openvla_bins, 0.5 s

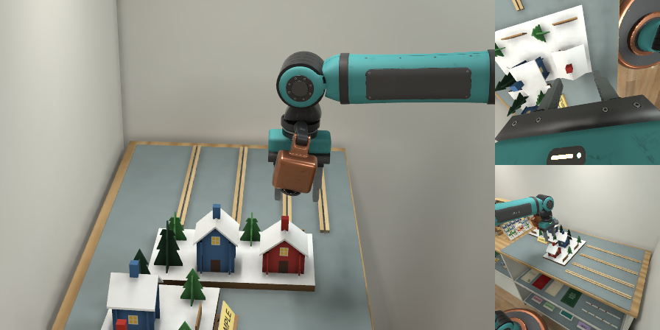R 92 53 1526, -2 90 44, 100 3 -3, 59. Base. Camera 893, 2 -90 -44

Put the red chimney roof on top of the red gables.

193 119 111 128 128 128 209 128 128 128
